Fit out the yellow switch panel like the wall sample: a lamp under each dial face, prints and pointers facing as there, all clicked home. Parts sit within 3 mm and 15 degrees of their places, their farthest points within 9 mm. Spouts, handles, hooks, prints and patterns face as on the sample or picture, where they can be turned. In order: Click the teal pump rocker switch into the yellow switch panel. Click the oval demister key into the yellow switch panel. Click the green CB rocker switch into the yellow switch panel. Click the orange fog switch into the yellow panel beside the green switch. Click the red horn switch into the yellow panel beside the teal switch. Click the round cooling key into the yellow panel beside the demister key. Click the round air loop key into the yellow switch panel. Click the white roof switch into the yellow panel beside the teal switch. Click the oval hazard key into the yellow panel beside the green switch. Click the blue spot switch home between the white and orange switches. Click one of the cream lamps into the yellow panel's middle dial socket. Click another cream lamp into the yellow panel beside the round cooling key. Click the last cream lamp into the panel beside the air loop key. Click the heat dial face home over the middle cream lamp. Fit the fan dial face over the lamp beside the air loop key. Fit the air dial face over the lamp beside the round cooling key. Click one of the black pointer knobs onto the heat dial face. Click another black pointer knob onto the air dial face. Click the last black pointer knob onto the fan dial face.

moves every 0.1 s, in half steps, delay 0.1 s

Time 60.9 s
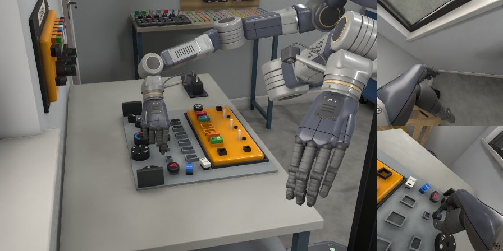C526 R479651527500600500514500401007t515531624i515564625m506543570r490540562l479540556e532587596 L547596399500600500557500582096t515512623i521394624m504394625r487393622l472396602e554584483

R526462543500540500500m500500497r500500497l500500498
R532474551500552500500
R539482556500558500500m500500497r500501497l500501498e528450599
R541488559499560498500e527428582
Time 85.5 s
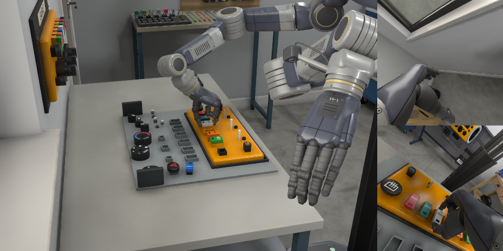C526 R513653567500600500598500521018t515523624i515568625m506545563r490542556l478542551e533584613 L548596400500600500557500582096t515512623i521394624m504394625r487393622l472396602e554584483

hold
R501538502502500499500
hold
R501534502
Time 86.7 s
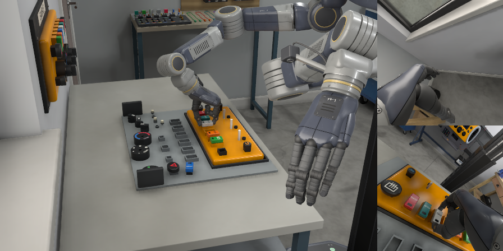C526 R512652567500600501598499521018t515523624i516568625m506545563r490542556l478542551e533583614 L547596400500600500557500582096t515512623i521394624m504394625r487393622l472396602e554584483

R503500500t502524493i503477492
R503502500t501508498i501492498
Rt500499500i500501500
Rt500498500i500502500
Rt500497500i500503500
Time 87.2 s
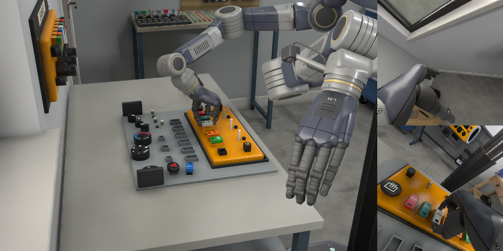C526 R512652567500600501598499521021t515522624i516569626m506545563r490542556l478542551e533583613 L547596400500600500557500582096t515512623i521394624m504394625r487393622l472396602e554584483

Rt500497500i500504500
R503486500t500490500i500511500m500499505r500500503l501498503
R499470496500504500500t500488500i500514500m500500506r500499503l500499503
R489456475498520501500m500500506r500498507l500499504
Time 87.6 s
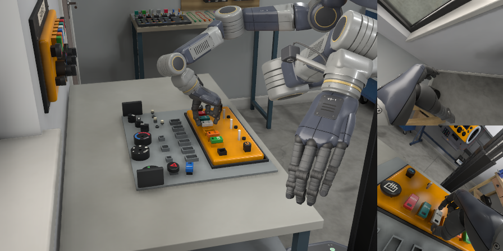C526 R513651567501600501598499521029t515517624i516576626m506545564r490542557l478542552e533582614 L547596400500600500557500582096t515512623i521394624m504394625r487393622l472396602e554584483

R479450448498538501500m500500505r500500504
R468466426500554500500m500499505r500499503l501498504e489494448
R462486411500564500500r500500502e490500438
R459498404500570500500l501499503e494506438
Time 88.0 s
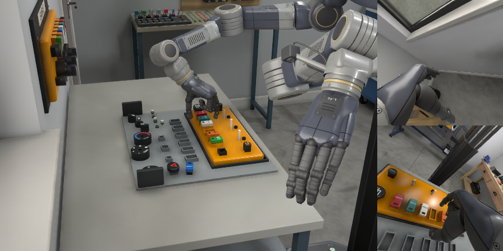C526 R508642557501600501600500494043t515507624i516586626m506544572r490541562l478540556e532580608 L547596400500600500557500582096t515512623i521394624m504394625r487393622l472396602e554584483

R459500404500572503500r500500502
R460500405500570503500r500500502
R460500405498570501500
R459502406498572501500m500500501
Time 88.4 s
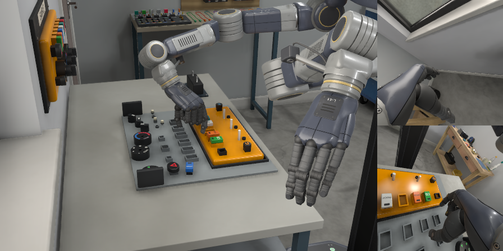C526 R498642535501600501583500444043t515507624i516586626m506544574r490541565l479539559e531582596 L547596400500600500557500582096t515512623i521394624m504394625r487393622l472396602e554584483

R460510408500570503500e504504458
R465528419498560504500e504510458
R470542435498548504500
R483544463500530503500
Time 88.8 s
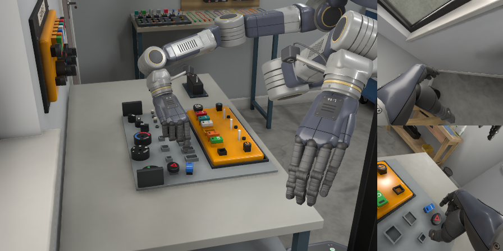C526 R489645515501600501544500410043t515507624i516586626m506544575r490541566l479539559e532583586 L547596400500600500557500582096t515512623i521394624m504394625r487393622l472396602e554584483

R496536488500512503500
R500520500
R502508503
hold
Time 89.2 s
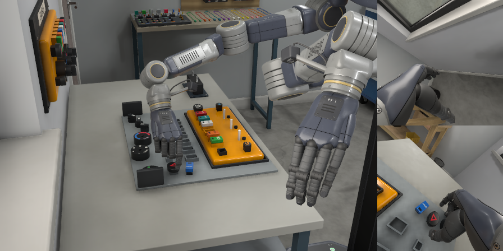C526 R487653510500600501532501405043t515507624i516586626m506544575r490541566l479539559e533587581 L547596400500600500557500582096t515512623i521394624m504394625r487393622l472396602e554584483

hold
hold
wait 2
R505496504
hold
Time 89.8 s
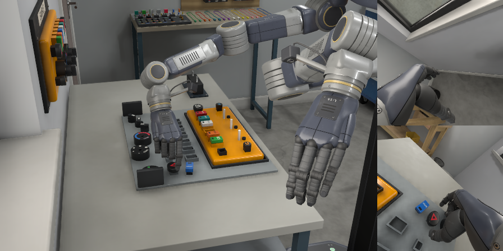C526 R487653510500600500532501405043t515507624i516586626m506544575r490541566l479539559e533587582 L547596400500600500557500582096t515512623i521394624m504394625r487393622l472396602e554584483

hold
hold
R502512503t500506500i500495500
R500522503
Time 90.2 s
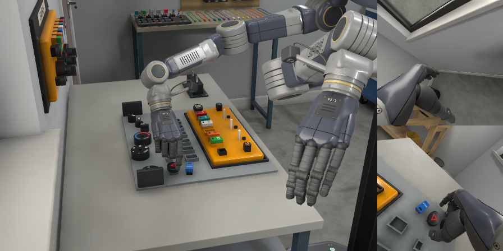C526 R487653510500600500532501405043t515507624i516586626m506544575r490541566l479539559e533587582 L547596400500600500557500582096t515512623i521394624m504394625r487393622l472396602e554584483

R501524502499500498500t500505500
R504522502t499504500i499495500
Ri499495500
R504502502t500503500i500495500
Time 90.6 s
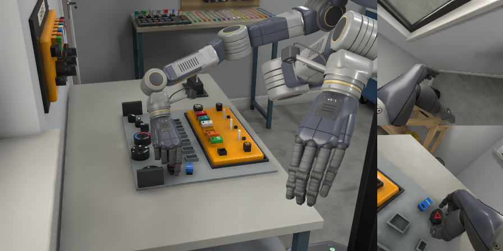C526 R486658510501600500532500405032t515514624i515579626m506544575r490541566l479539559e534590578 L547596400500600500557500582096t515512623i521394624m504394625r487393622l472396602e554584483

Rt500504500i500494500
Ri500494500
Rt500504500i500494500
Rt500504500i500497500
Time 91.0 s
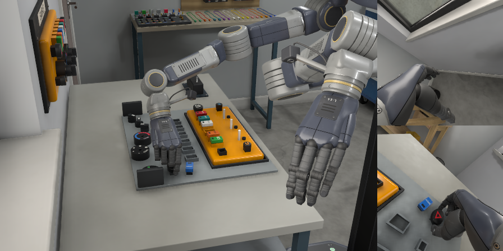C526 R486659510500600500532500405026t515518624i515573626m506544575r490541566l479539559e534590578 L547596400500600500557500582096t515512623i521394624m504394625r487393622l472396602e554584483

Rt500499500
R504496505t501506499i501492498m500500499
R504484505t501513498i501485497m500500497r500500497l500500498
R506470505t501517497i502482495
R520454510500502500500m500500497r500500497l501500497
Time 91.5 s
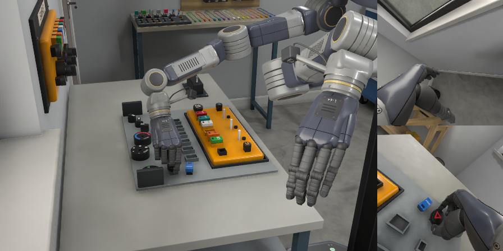C526 R486657510500600500532500405023t515519624i515571625m506544573r490541565l479539559e534590579 L547596399500600500557500582096t515512623i521394624m504394625r487393622l472396602e554584483

R536446518500504500500t501518496i503482495m500500497r500500497e485472581
R557462530500506500500m500500497l501501497
R573482536500506500500m500500497r499500497
R584492537498506501500m500500497l500500498e508494596
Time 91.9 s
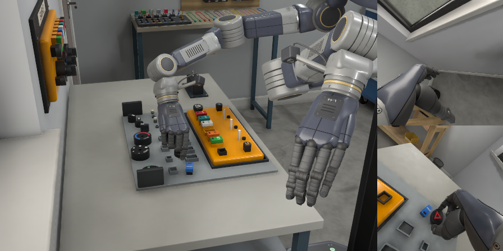C526 R493648513500600501529501404022t515520624i515570625m506544569r491541561l480539555e531585596 L547596400500600500557500582096t515512623i521394624m504394625r487393622l472396602e554584483

R591496540499506498500m500500497r500501497l500500498e513488589
R590498541499506498500
R583500536499506498500m500500497r500501498l500501498
R566502529
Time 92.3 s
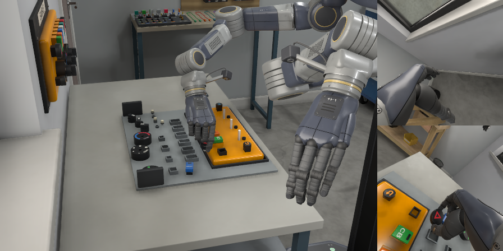C526 R512647522499600500524500403022t515520624i515570625m506544566r490541558l479540553e534583616 L547596400500600500557500582096t515512623i521394624m504394625r487393622l472396602e554584483

R541504519502502499500e509494526
R521506509m500501499r499501499l500501499e502496506
R508502501e500500500
Re499498498
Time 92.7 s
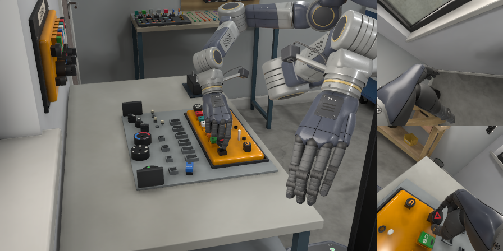C526 R522648527500600500521500402022t515520624i515570625m506544563r490542557l479541551e536581623 L547596400500600500557500582096t515512623i521394624m504394625r487393622l472396602e554584483

hold
hold
R500502500500500497500
R498506497504500492500
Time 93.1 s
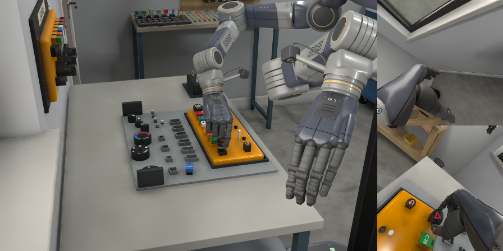C526 R522648526500600500521500402023t515520624i515570625m506545563r490542556l478541551e536581623 L547596400500600500557500582096t515512623i521394624m504394625r487393622l472396602e554584483

R498510497506498491500
R500510497
R502508499500500500500
R501508502
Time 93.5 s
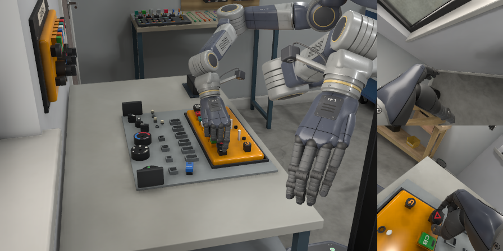C526 R521650526505600503522502403023t515520624i515570625m506545563r489542556l478541551e535583620 L547596400500600500557500582096t515512623i521394624m504394625r487393622l472396602e554584483

R502508503
R502510503
R501506502
hold
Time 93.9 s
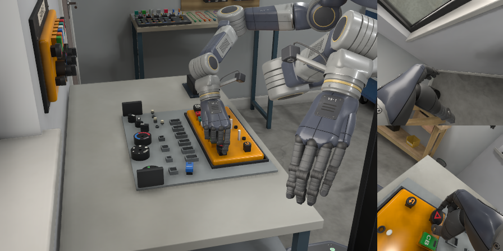C526 R521652526505600503522502402023t515520624i515570625m506545563r490542556l478541551e535584620 L547596400500600500557500582096t515512623i521394624m504394625r487393622l472396602e554584483

R503500500
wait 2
R501502502t503528493i503474492
R501506502t503531491i504471490r500501500
R501512502t504532490i505470489
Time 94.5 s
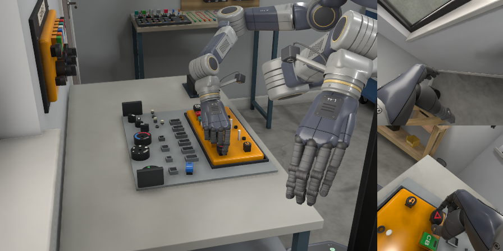C526 R521653526505600503522502402023t515520624i515570625m506545563r490542556l478541551e535584620 L547596400500600500557500582096t515512623i521394624m504394625r487393622l472396602e554584483

R501518502
R501522502t503532490
R504528502
R502530503
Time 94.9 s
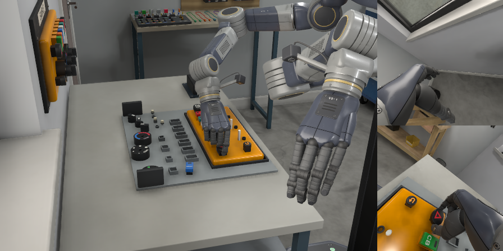C526 R521653526505600502522501402022t515520624i515569625m506545563r490543556l478541551e536585620 L547595400500600500557500582096t515512623i521394624m504394625r487393622l472396602e554584483

R502530503
R502522503
R502510503e499498498
R502502503
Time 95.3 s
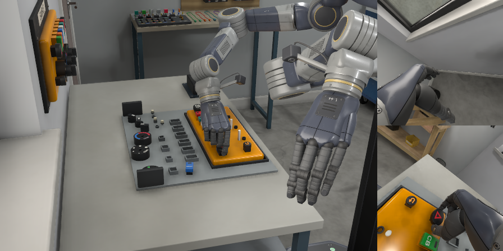C526 R521654526504600502522501402023t515519624i515569625m506545563r490543556l478541551e535586620 L547596400500600500557500582096t515512623i521394624m504394625r487393622l472396602e554584483

R502496503
R502492503
hold
Rt503531491i505469489
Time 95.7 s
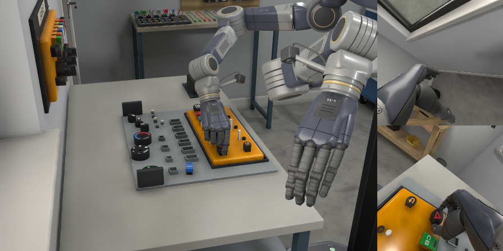C526 R521653526505600503522502402022t515520624i515569625m506545563r490543556l478541551e535584620 L547596400500600500557500582096t515512623i521394624m504394625r487393622l472396602e554584483

hold
hold
hold
R503500500t500525493i501473490
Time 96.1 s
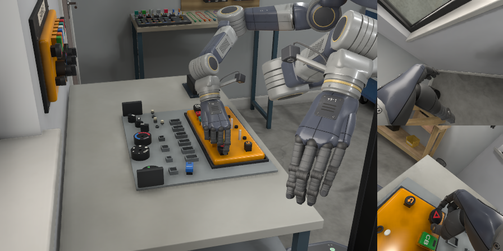C526 R521653526505600503522502402022t517520624i519569626m506545563r490543556l478541551e535584620 L547596400500600500557500582096t515512623i521394624m504394625r487393622l472396602e554584483

R503502500t500510498i500490497
Rt500499500i500501500
Rt500498500i501502500
Rt500497500i501503500
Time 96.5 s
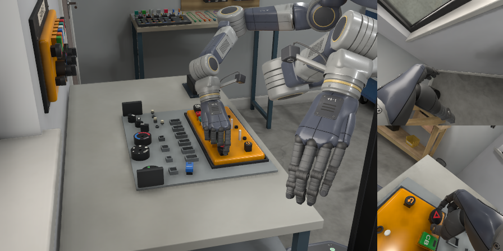C526 R521653526505600503522501402024t517519624i518571626m506545563r490543556l478541551e535584620 L547596400500600500557500582096t515512623i521394624m504394625r487393622l472396602e554584483

R501498502t500497500i501503500
R501492502t499497500i498506500m500499505r500500503l501498502
R502486503i497504500m500498507r500498506l500498505
R504480502t498500500m500498507r500499503l500499504
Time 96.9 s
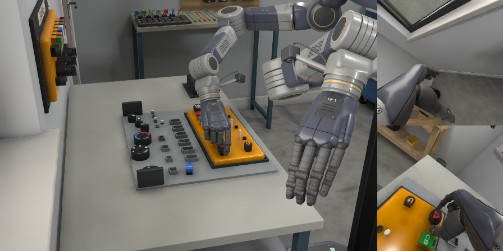C526 R521652526505600503522502402030t517515624i519575626m506545564r490543557l478541551e535584620 L547596400500600500557500582096t515512623i521394624m504394625r487393622l472396602e554584483

R503478500i498501500m500500506r500498505l500499505
R501486502r500499504
R501494502m500501503r500498503l501500503
Rr500500502
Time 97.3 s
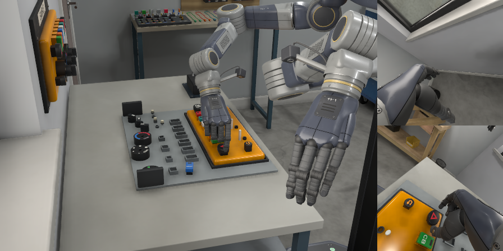C526 R521649526505600503522502402031t515515624i515578626m506543573r490541564l478539558e535582621 L547596400500600500557500582096t515512623i521394624m504394625r487393622l472396602e554584483

Rr500500502l501500501
Rl500500501
hold
R502500499
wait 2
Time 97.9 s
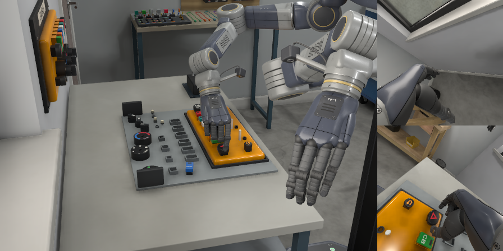C526 R521648526505600503522502402031t515515624i515578626m506544574r490540566l478539560e535582621 L547596400500600500557500582096t515512623i521394624m504394625r487393622l472396602e554584483

hold
R495492496500502500500t500496500i500505500
R486486491500506503500e495488489
R467488479500512503500e492490479
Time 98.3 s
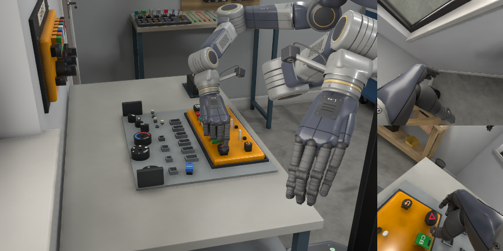C526 R520647525505600503521502402034t515513624i515581626m506544574r490540566l478539560e535582620 L547596400500600500557500582096t515512623i521394624m504394625r487393622l472396602e554584483

R451494467500516503500t500498500e488494464
R437498457498520504500e486500451
R429502453496524505500e487504445
R437514457496522505500
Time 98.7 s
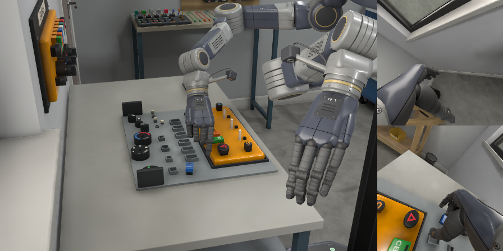C526 R508647517502600501507501400038t515511624i515583626m506544574r490540566l478539560e533580613 L547596400500600500557500582096t515512623i521394624m504394625r487393622l472396602e554584483

R451524467498518504500
R471526481500510503500
R488522494500504503500
R498512501
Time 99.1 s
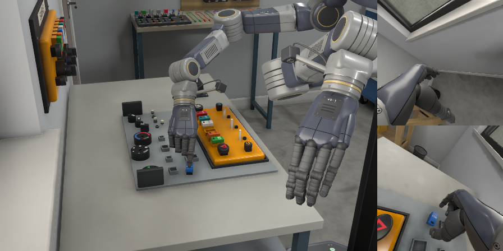C526 R498652510501600500496500400038t515511624i515583626m506544574r490540566l478539560e531583604 L547596400500600500557500582096t515512623i521394624m504394625r487393622l472396602e554584483

hold
R504500502
R503500500
R503500500t500505500i500497500
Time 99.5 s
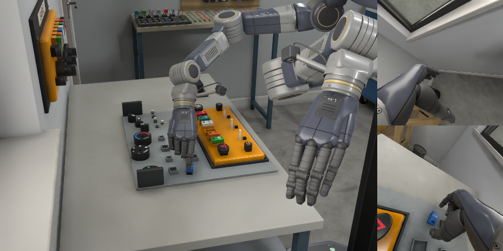C526 R498653510500600500496500400038t515511624i515583626m506544574r490540566l478539560e532584603 L547596400500600500557500582096t515512623i521394624m504394625r487393622l472396602e554584483

R501510502i500496500
R501520502t500505500i500496500
R503524500t500504500i500495500
R501520502t500504500i500495500e502510493
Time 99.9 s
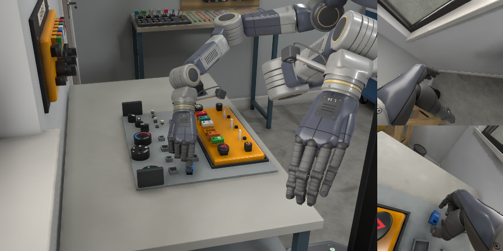C526 R498656510500600500496500400031t515516624i515579626m506544574r490540566l478539560e532586603 L547596400500600500557500582096t515512623i521394624m504394625r487393622l472396602e554584483

R501512502i500494500e501504494
Rt500504500i500494500
Rt500504500i500494500
Rt500504500i500494500
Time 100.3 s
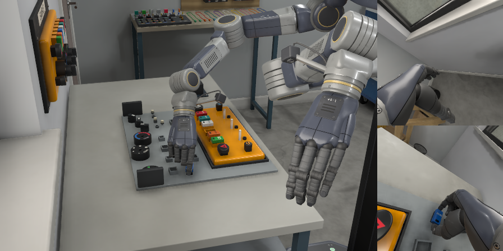C526 R498659510500600500496500400022t515520624i515571626m506544574r490540566l478539560e532587602 L547596400500600500557500582096t515512623i521394624m504394625r487393622l472396602e554584483

Rt500501500
Rt500506499i500493498m500500499r500500499
Rt501513497i502487496m500500497r500500497l501500497
R502496503t501518496i502483495
R502484503m500500497r500500497
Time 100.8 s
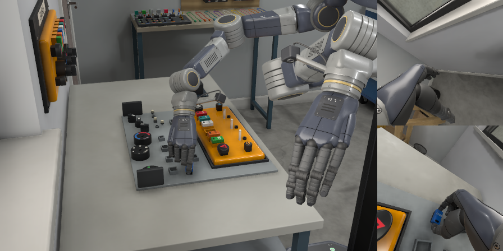C526 R498659510500600500496500400020t515521624i515568625m507544573r490540565l479539559e532587602 L547596400500600500557500582096t515512623i521394624m504394625r487393622l472396602e554584483

R504468505500496500500t501518496i502483495m500500497r500500497l501501497
R509450519498480501500m500500497
R514438537498462501500m500500497r500500497l500500498
R521448552500446500500m500500497r500501497l500500498e500488517
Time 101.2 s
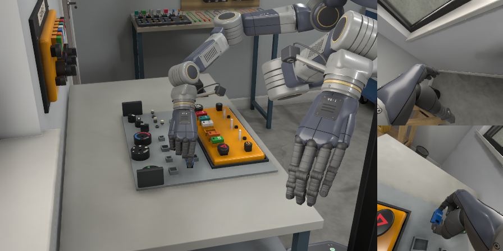C526 R498652512500600500503500400019t515522624i515568625m507544569r490540561l479540555e532585604 L547596400500600500557500582096t515512623i521394624m504394625r487393622l472396602e554584483

R522466561502434499500e500492503
R523480565502428499500m500500497r500501497l500501498e501502494
R523490565500428500500e499500491
R526496566500428500500e496494488
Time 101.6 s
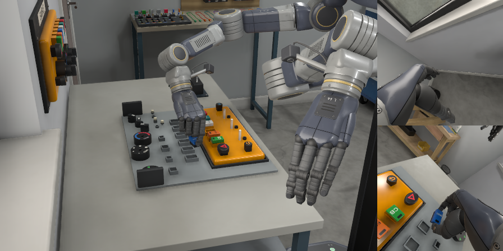C526 R502644524499600500548500412019t515522624i515568625m507544565r490541558l479540553e532584607 L547596400500600500557500582096t515512623i521394624m504394625r487393622l472396602e554584483

R526498566502428499500m500501498r500501499l500501499
R524498567502428499500
R524500567502428499500
R524500564502428499500e499486491
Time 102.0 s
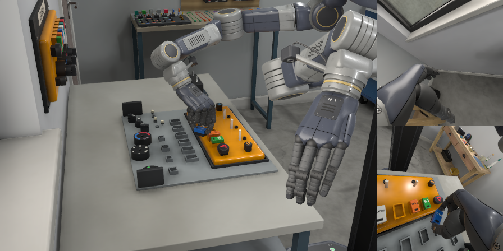C526 R507643539499600499587500450019t515522624i515568625m507545563r490542556l478541551e532583606 L547596400500600500557500582096t515512623i521394624m504394625r487393622l472396602e554584483

R524502564503428500500e498484494
R523506562503432500500e499492498
R520514555502440499500e502494506
R514522537502460499500
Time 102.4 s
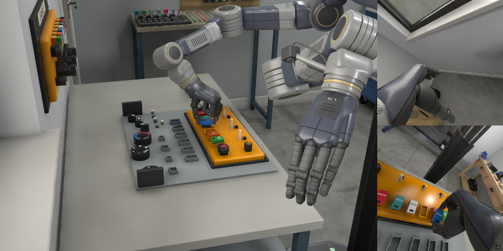C526 R512644553499600500600501502019t515522624i515568625m507545563r490542556l478542551e531580607 L547596400500600500557500582096t515512623i521394624m504394625r487393622l472396602e554584483

R509524519500480500500
R505516506
hold
hold
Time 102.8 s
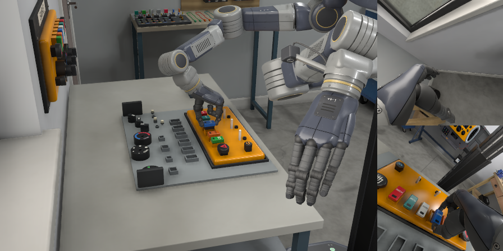C526 R514648558500600499598500522019t515522624i515568625m507545563r490542556l478542551e532581608 L547596400500600500557500582096t515512623i521394624m504394625r487393622l472396602e554584483

hold
R508502504501498502500
R511506505502498503500
R510508503
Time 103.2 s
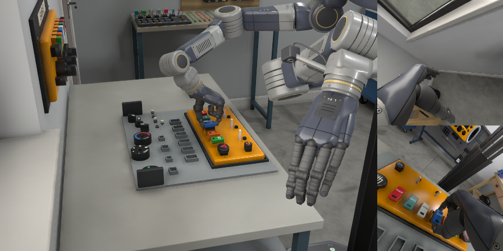C526 R515649558499600500597501522019t515522624i515568625m507545563r490542556l478542551e532581608 L547596400500600500557500582096t515512623i521394624m504394625r487393622l472396602e554584483

R506508501
R501510502
R501510502
R501508502
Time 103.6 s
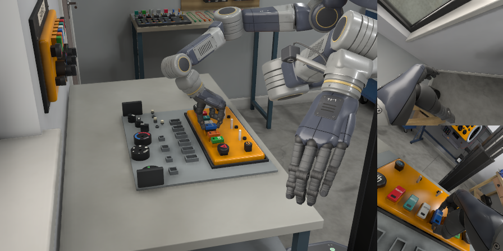C526 R515651558499600500597501522019t515522624i515568625m507545563r490542556l478542551e532582609 L547596400500600500557500582096t515512623i521394624m504394625r487393622l472396602e554584483

R503506500
R503504500
hold
hold
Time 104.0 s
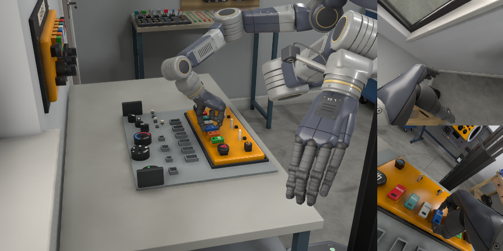C526 R515652558499600500597501522019t515522624i515568625m507545563r490542556l478542551e532583608 L547596400500600500557500582096t515512623i521394624m504394625r487393622l472396602e554584483

R502504503t502522494i503480494r499501500
R502508503t503530490i505472489
R503516500t503531490i505471489
R503524500i504470489
R502532503i504470488e501510492
